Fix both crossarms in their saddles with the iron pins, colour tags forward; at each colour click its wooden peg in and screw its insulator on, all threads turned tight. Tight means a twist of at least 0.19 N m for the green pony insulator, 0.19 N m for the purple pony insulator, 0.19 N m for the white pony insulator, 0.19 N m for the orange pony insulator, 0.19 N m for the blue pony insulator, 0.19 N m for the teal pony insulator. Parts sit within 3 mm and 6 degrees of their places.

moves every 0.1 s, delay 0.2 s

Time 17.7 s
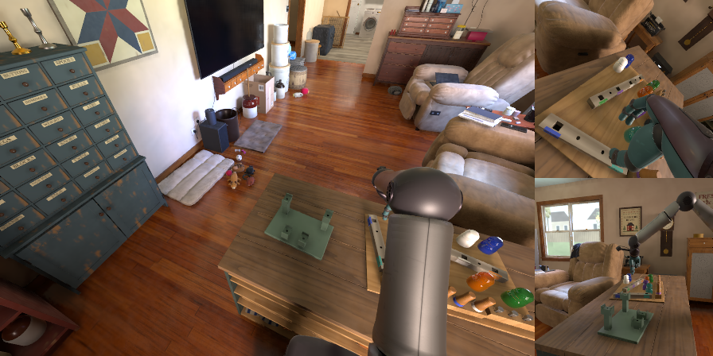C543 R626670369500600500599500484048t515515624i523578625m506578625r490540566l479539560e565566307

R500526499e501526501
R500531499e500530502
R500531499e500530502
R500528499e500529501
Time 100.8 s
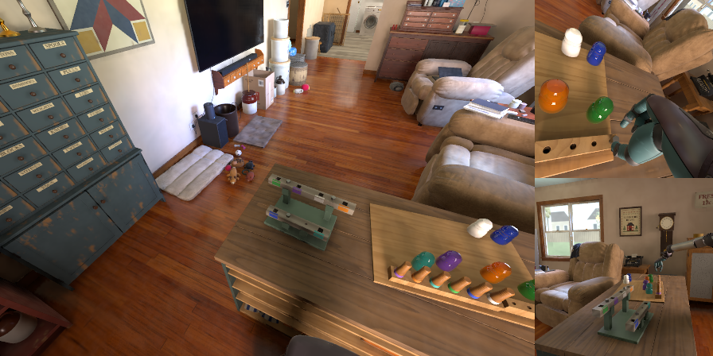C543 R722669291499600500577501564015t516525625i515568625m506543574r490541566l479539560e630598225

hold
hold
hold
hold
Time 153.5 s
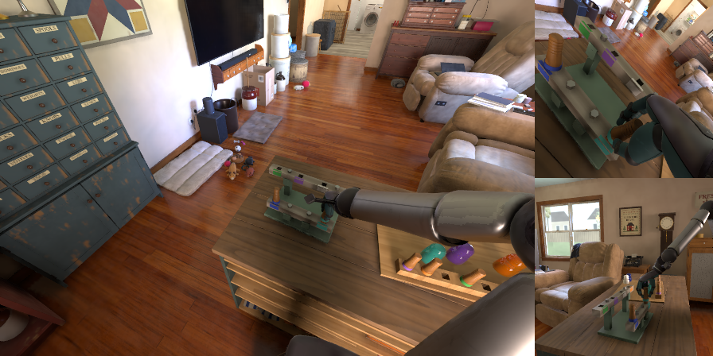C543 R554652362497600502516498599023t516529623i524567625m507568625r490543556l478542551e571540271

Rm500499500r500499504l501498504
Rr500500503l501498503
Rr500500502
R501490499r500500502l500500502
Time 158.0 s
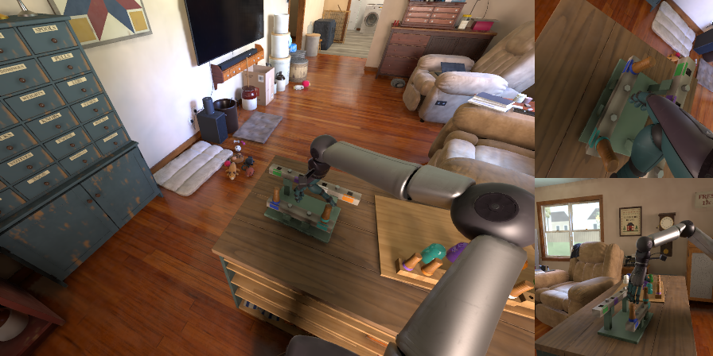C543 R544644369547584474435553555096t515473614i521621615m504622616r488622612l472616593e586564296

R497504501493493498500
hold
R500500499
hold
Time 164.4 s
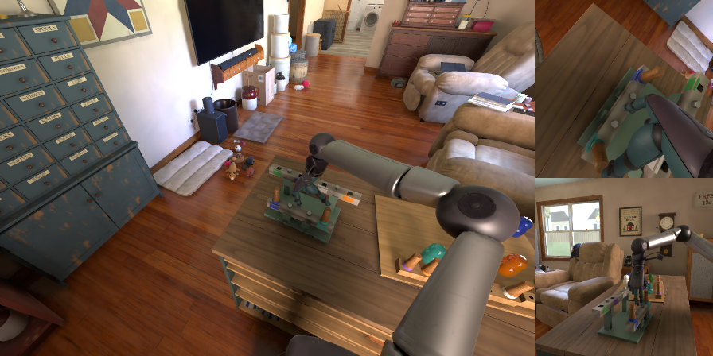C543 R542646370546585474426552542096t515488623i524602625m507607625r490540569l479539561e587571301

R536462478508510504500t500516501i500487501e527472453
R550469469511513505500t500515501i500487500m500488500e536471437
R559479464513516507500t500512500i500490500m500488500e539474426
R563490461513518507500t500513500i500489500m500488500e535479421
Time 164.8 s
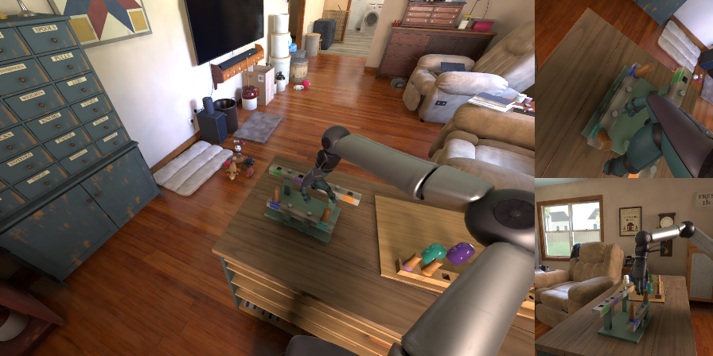C543 R549636366541588477428547550079t515500624i524593626m506596625r490540566l479539560e591565293

R564497461513519508500t500513500i500488500m500488500e530485420
R565502461512519508500t500510500i500489500m500488500e526491421
R565505461511519508500t500504500i500498500m500497500l500500499e522497423
R565508461511519508500t501518497i499492499m500491498r500500497l500500498e519502426
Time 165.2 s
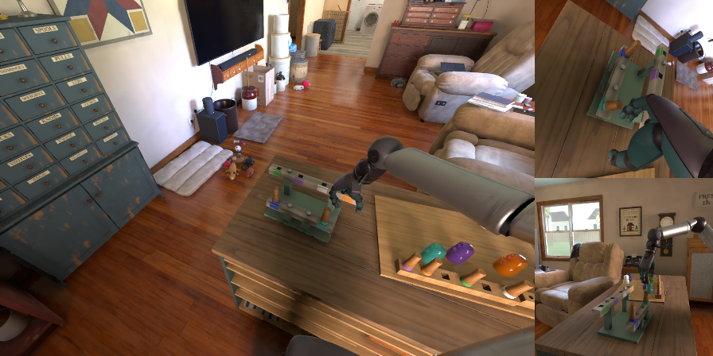C543 R568632354530594483436533570051t515515625i524580626m506582625r490540566l479539560e602557268

R564509461510519509500t500502499i500497499m500497499r500500499l500500499e517508429
R564511461510520510500t501515497i499489498m500489498r500500498l500500499e515513432
R564513461509520510500t499492501i501502500m500501501r500500501l500500501e513518435
R562517461508520510500i501503501m500502501e512523440
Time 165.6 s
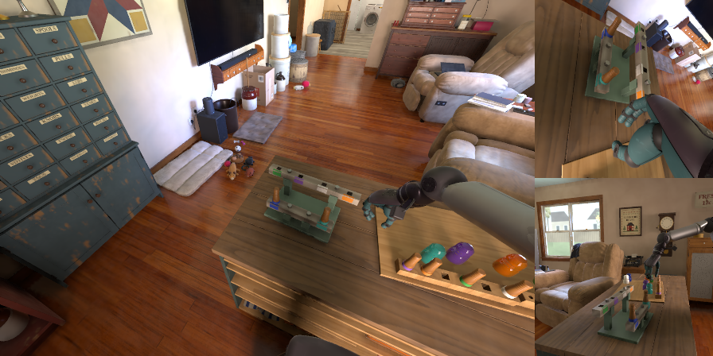C543 R589635341518598490451517585033t516525623i523572625m506574624r490540565l479539558e609557243

R561522462507519509500e511527446
R553527467506516508500r500500501
R541531475504513506500
R525527484503508504500
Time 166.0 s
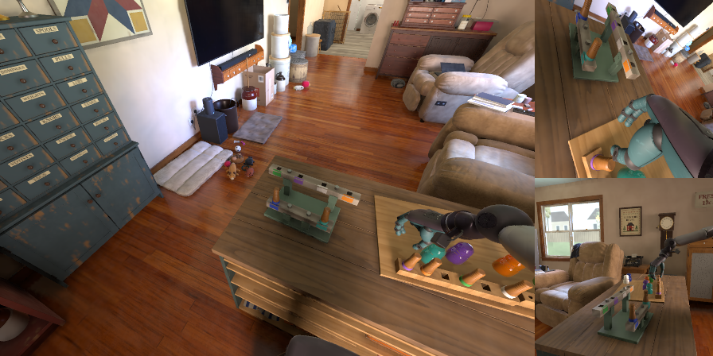C543 R609641329505600497470504595040t515520624i524574625m506574625r490540566l478539559e613564222

R512518492
hold
R500502499
hold
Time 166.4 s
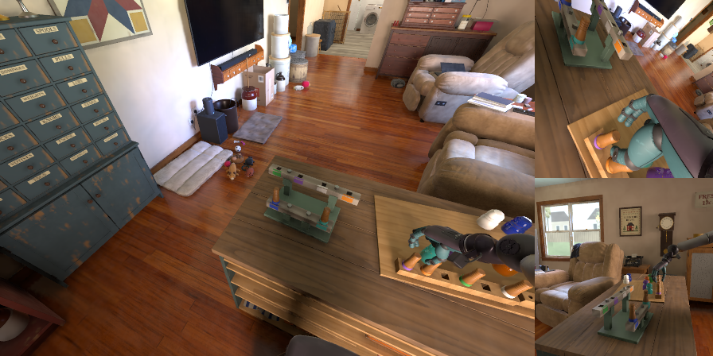C543 R617649324500600500479500598040t515519624i524574625m506574625r490540566l478539559e615571214

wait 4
R498499500
hold
hold
R499512500
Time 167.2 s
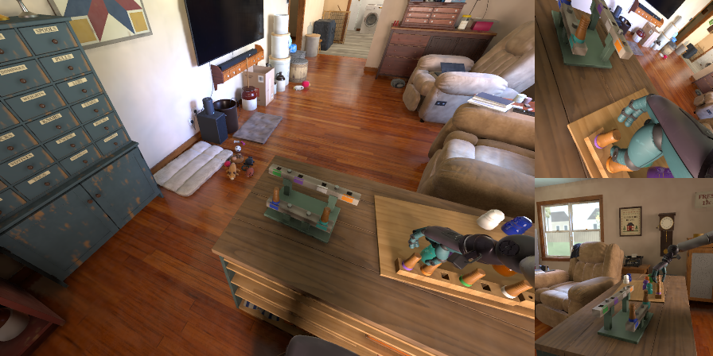C543 R617650324500600500479500598040t515519624i524574625m506574625r490540566l478539559e615571214

R498525500
R498536500
R499538500500500500500t500501500
R499533500t501507499i499497499m500497499r500500499
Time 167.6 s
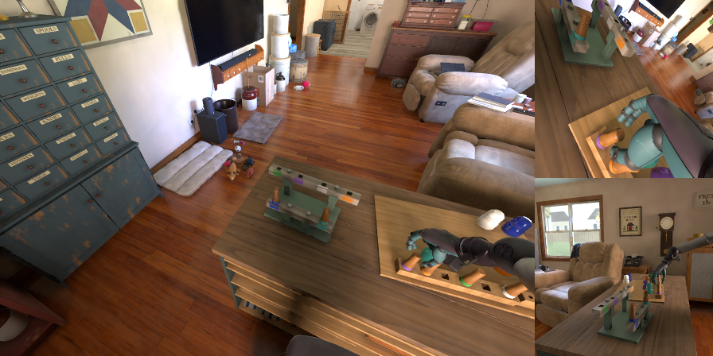C543 R617654324500600500479500598041t515519624i524574625m506574625r490540566l478539559e616572215

R499526500t500503500i500498500m500497500r501500500
R499515500t501508499i499496499m500497499r500500499l501500499
Rt500498501i500501501m500501501r500500501l501500500
R499502499t500498501i500500501m500500501
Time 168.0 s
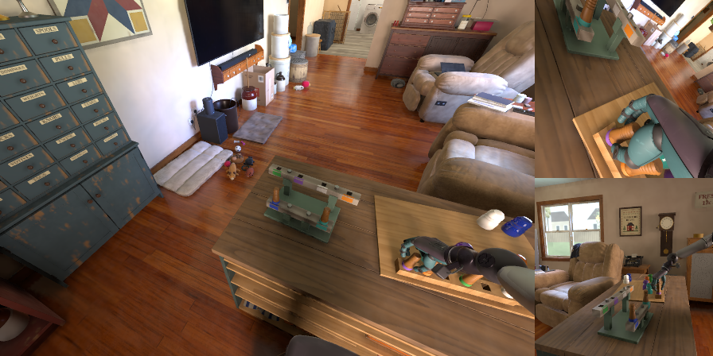C543 R617665324500600500479500598034t515523624i524572625m506572625r490540566l478539559e619575218

Rt500502501i500496501m500495501
Rt500502500i500495500m500496500r500500499
Rt501513497i500493498m500494498r500500498l500500499
Rt500505500i500494500m500495500r500500499l500500501
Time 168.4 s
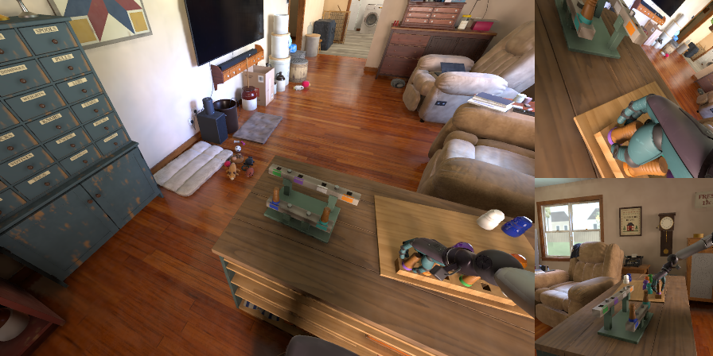C543 R617666324500600500479500598031t515524625i523570626m506570626r490540567l479539559e620576219

Ri500495500l500500501
Rt500503499i500499499m500498499
Rt502522492i499492497m499492496r500500498l500500498
Rt504536483i498486494m499485492r500500497
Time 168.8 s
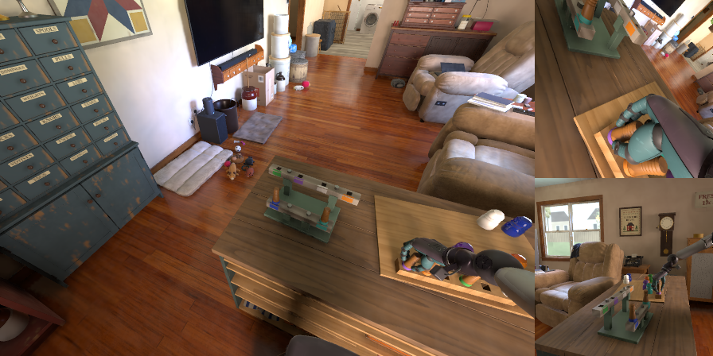C543 R617666324500600500479500598022t515528625i524564626m506566626r490540565l479539560e620576219

Rt504537482i498483494m499482492l501500497
Rt504535482i497482493m499480491r500500497l501501497
Rt504537482i497480493m499478490r500500497
Rt504536482i497481493m500478490l500500498
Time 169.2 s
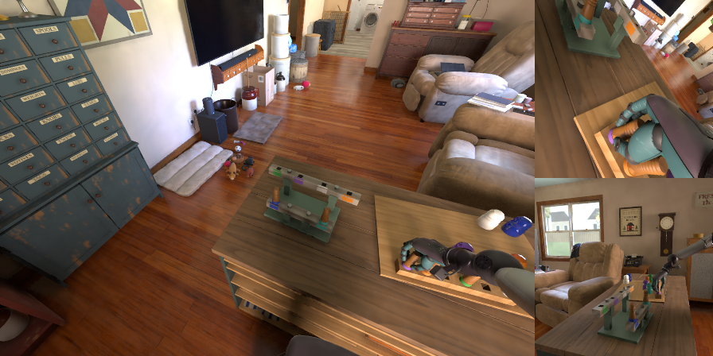C543 R617666324500600500479500598017t516533623i524563624m506566625r490540563l479539557e620576219

Rt503535482i497482493r500500497l500500498
Rt503533484i497485494m502481491l500500498
Rt502530486i497487495m500482492r500501497l500501498
R499492500t502527489i497488496m500483493l500501498
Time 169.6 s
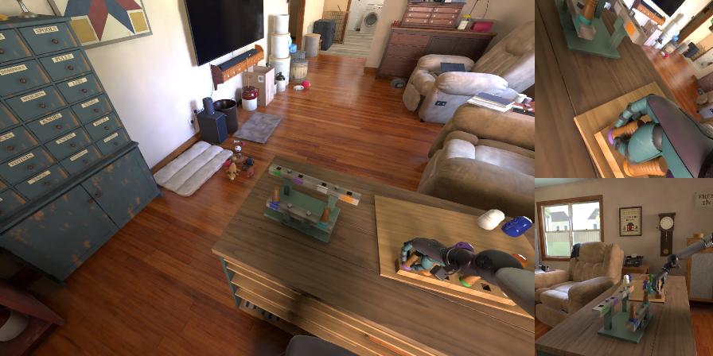C543 R617666324500600500479500598016t516533623i524562624m505566625r490540559l479540554e620576219

R499477500t501525489i497489496m499484493l500501498
R497461502t501524490i498490496r499501499e490487492
R493448506500501500500t501523491i498490497m500485494l500501499e486482494
R484448515r499501499
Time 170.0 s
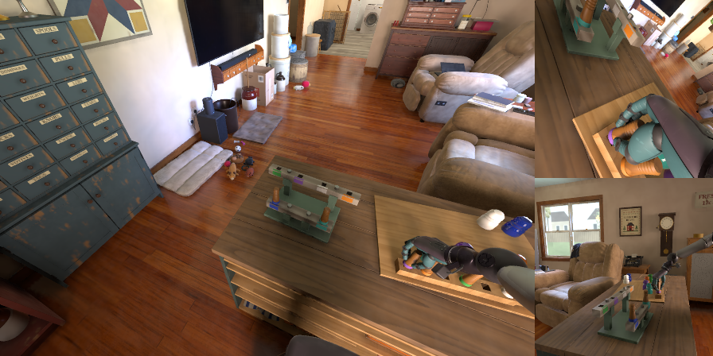C543 R617662324500600500479500598017t516533623i524562625m505566625r490541557l478541552e619575218

R472456527500502500500r500502499
R461466537500502500500
R455473543500503500500
R452477545500503500500
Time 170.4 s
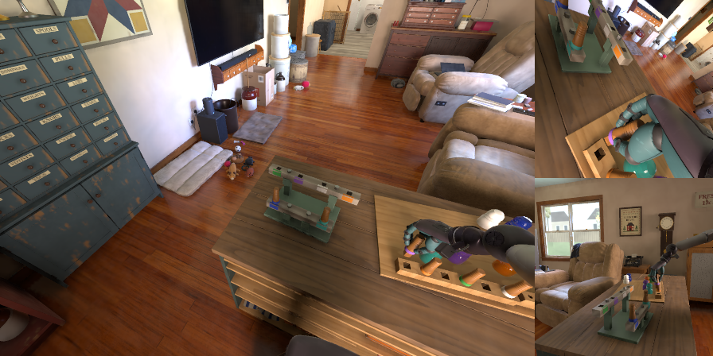C543 R612646330500600500481500598017t516532623i524562625m506566625r490542556l478542551e615568219

R452479546500504500500
R452481546500504500500
R452481546501504500500e475478549
R451481546501503500500
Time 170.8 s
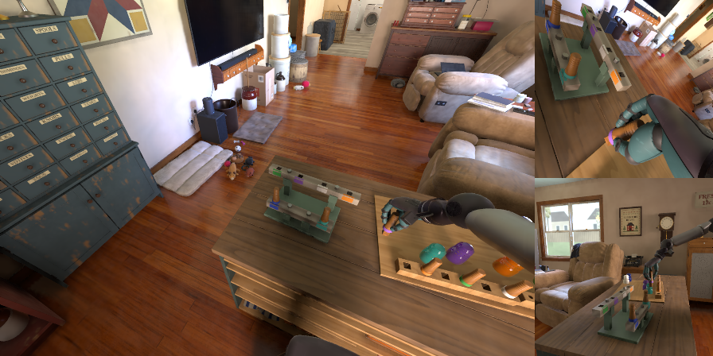C543 R597639345500600500484500599017t516532623i524562625m506566625r490543556l478542551e608557234

R452481546501503500500
R452482546501503500500
R452482546501503500500
R452482546501503500500
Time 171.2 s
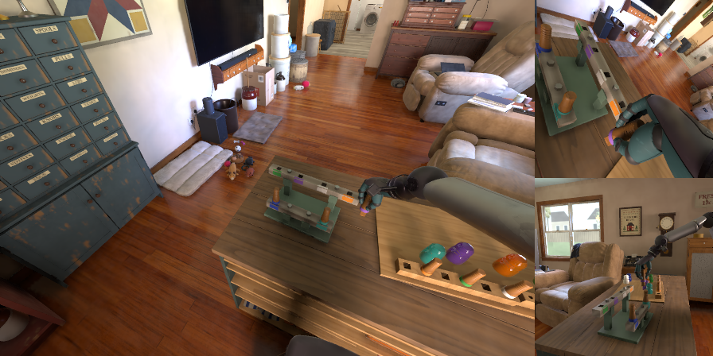C543 R581633361500600500488500599017t516532623i524562625m506566625r490543556l478542551e600550250

R452481545500504500500e474499545
R452482546500504500500e475503545
R452483546500504500500e475507546
R452485546501503500500e473510547
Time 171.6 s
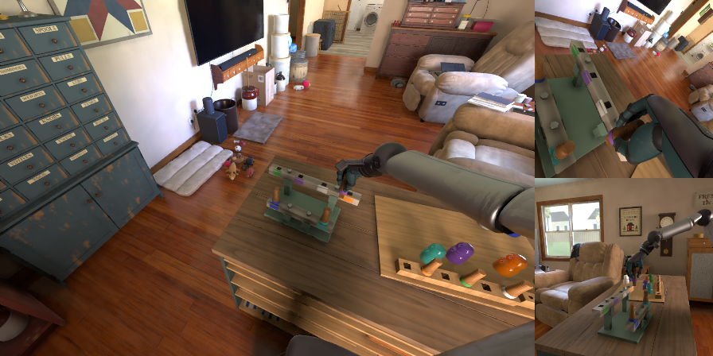C543 R566628377500600500492500600017t516532623i524562625m506566625r490543556l478542551e591548266

R452488546501503500500e472513547
R452493546501503499500e470517548
R452499546501504499500e469521550
R457509540e471523545
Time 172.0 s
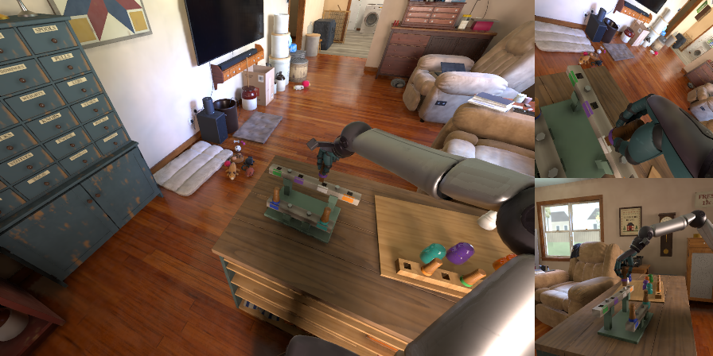C543 R550623393499600500496500600017t516532623i524562625m506566625r490543556l478542551e583550281

R468519530501502500500
R481521518
R491514508
R497506502m500484493
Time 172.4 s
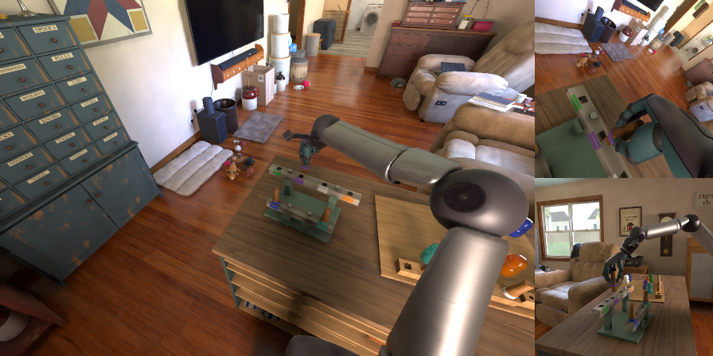C543 R537627405500600500499500600017t516532623i524562625m506566625r490543556l478542551e574557296

hold
hold
hold
hold
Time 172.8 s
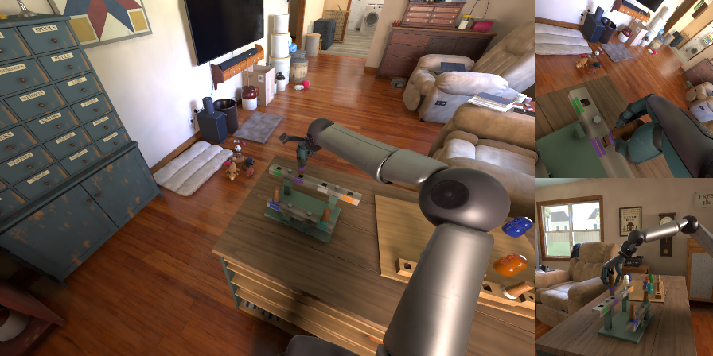C543 R536629407500600500499500600017t516532623i524562625m506566625r490543556l478542551e572559299

hold
R502498498
hold
R502498498
hold
R501499498
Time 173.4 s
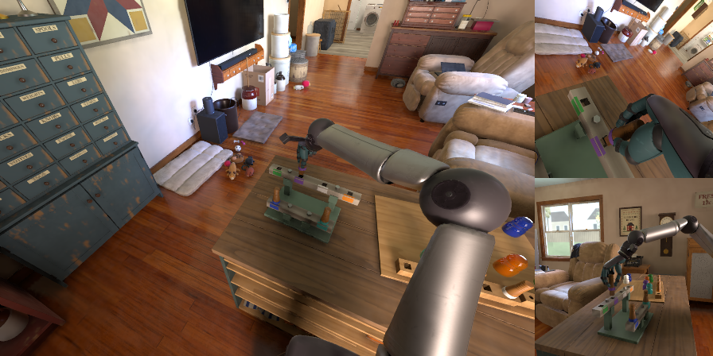C543 R536629407500600500499500600017t516532623i524562625m506566625r490543556l478542551e573559299

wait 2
R500503498501501501500
R499507497502500501500
R500510497502500501500
R500509498
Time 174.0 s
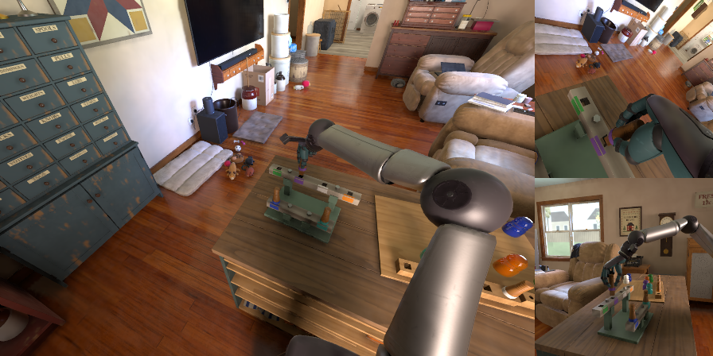C543 R536630407500600501499499600017t516532623i524562625m506566625r490543556l478542551e573559298

R501508498
R500507498
hold
hold
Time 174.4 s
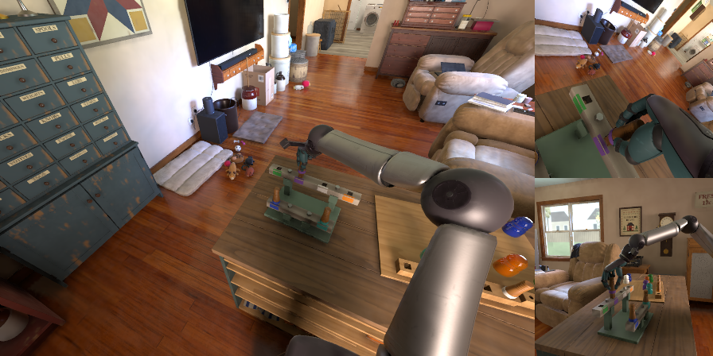C543 R536633406499600502499498600017t516532623i524562625m506566625r490543556l478542551e573559298

hold
hold
R501503499
R501507499
R501510499
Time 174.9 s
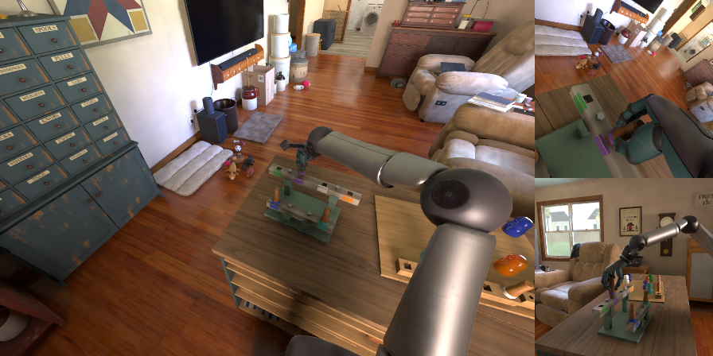C543 R536634406499600502499498600017t515532623i524562625m506566625r490543556l478542551e573559298

R500511498
R500512498
R500513498t502524491i498489496m500483492
R501513498
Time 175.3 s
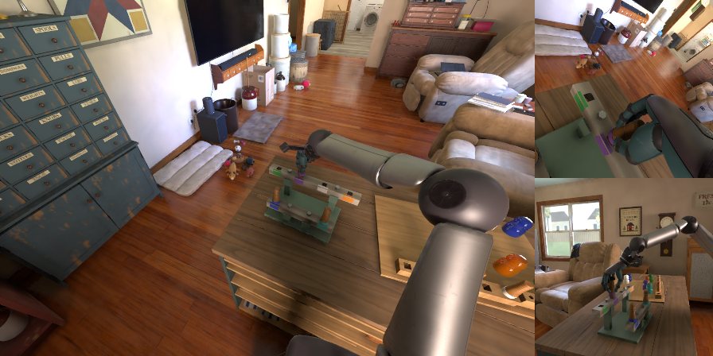C543 R536637407499600503499497600017t515532623i524562625m506566625r490543556l478542551e573560299

R501515498
R502515498t503526490i497489496
Rt503527489
Rm499483492
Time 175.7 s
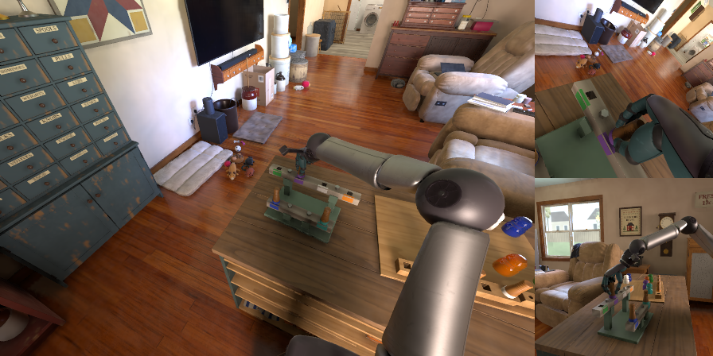C543 R536640407499600503499497600017t515532623i524561624m506566625r490543556l478542551e572561300

Rt503528488
Ri498488496m499482492
hold
Rt502515495i499494498m500490496
R501505499t501500500i499500500m501500500
R501503499t500498500i500502500m500502500
R501501498t500496500i500504500m500504500
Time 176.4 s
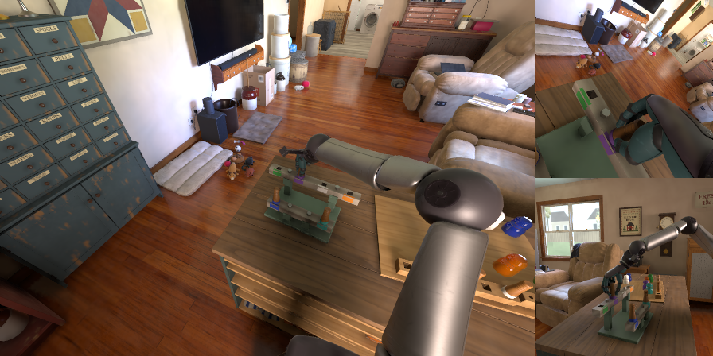C543 R536640407499600503499497600017t515531623i523561624m505566624r490543556l478542551e572561301

R501489498t499490500i500510500m500509500r500499502l500499501
R501473498t500489500i500512500m501510500r500497503l500500503
R502456498t500492501i500509501m501505501r500499505l500499504e504491490
R505444496501501500500t500497501i500504501m500500501r500499503e504488487
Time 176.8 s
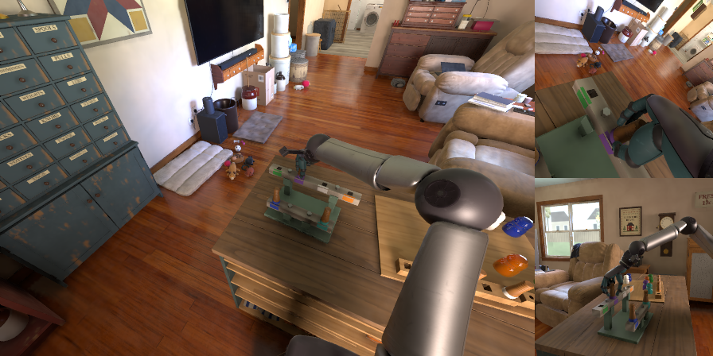C543 R536640406499600502499498600032t515524624i523569625m506573625r490542557l478541552e572561300

R515447489500502500500i500500501r500500502l501498505
R532463477500503500500m500498500r500501504l501498503
R547483467500504500500r500500504l501499503
R556497461500505500500
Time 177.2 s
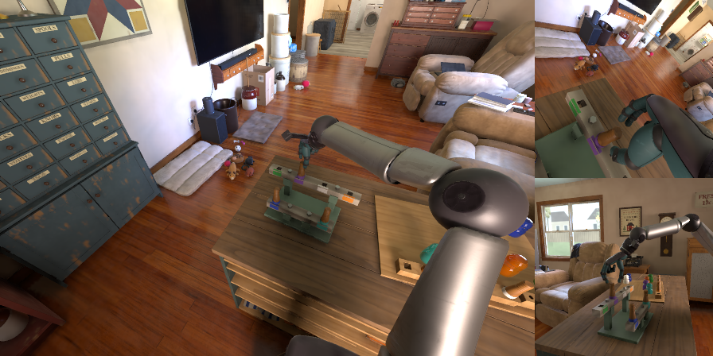C543 R538623405499600503500497600041t515519625i523575626m506575626r490541561l478540557e573557295

R558503459500506500500l500500501e523482458
R558507458499506500500r500499501l500500501e521485459
R559509458499505500500r500499501
R558510459499505500500
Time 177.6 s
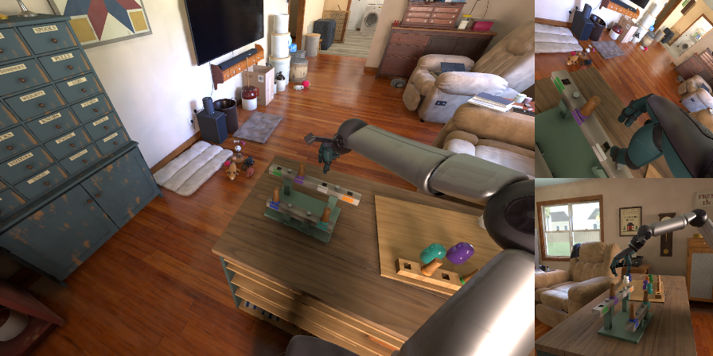C543 R556622393499600503506497600041t515519625i523574626m506574625r490541565l479539559e579550282

R558510459499506500500r500500501
R558510459499506500500
R559511459499506500500e516496464
R559511459500505500500
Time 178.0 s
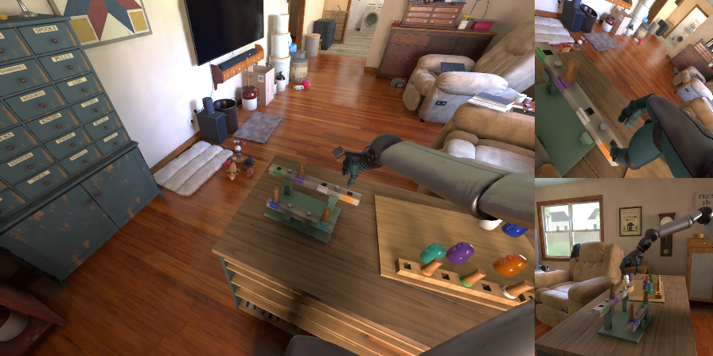C543 R574625380500600502512498599041t515519625i523574626m506574625r490540566l478539560e585545269

R558511459500505500500
R558511459500505500500
R558511459499506500500
R557511460499506500500
